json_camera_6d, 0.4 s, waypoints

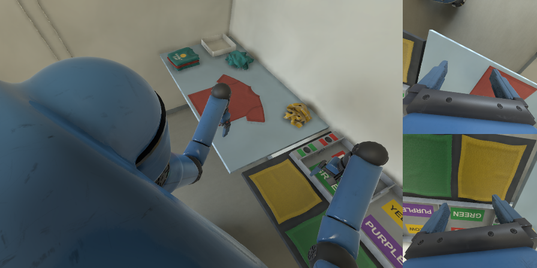R 482 186 710, 0 57 82, -67 -61 43, 94. L 77 -32 893, 0 57 82, -67 -61 43, 94. Base. Head 48 55. Camera 912, 0 -57 -82
{"right": {"position": [0.482, 0.186, 0.710], "rotation": [-0.744, 0.547, -0.383, -0.668, -0.610, 0.426], "gripper": 0.094}, "left": {"position": [0.077, -0.032, 0.893], "rotation": [-0.744, 0.547, -0.383, -0.668, -0.610, 0.426], "gripper": 0.094}, "base": [0.000, 0.000, 0.000], "head": [0.839, 0.960]}

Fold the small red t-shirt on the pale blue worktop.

{"right": {"position": [0.481, 0.185, 0.710], "rotation": [-0.744, 0.547, -0.383, -0.668, -0.609, 0.427], "gripper": 0.094}, "left": {"position": [0.077, -0.032, 0.894], "rotation": [-0.744, 0.547, -0.383, -0.668, -0.609, 0.427], "gripper": 0.094}, "base": [0.016, 0.069, -0.025], "head": [0.839, 0.960]}
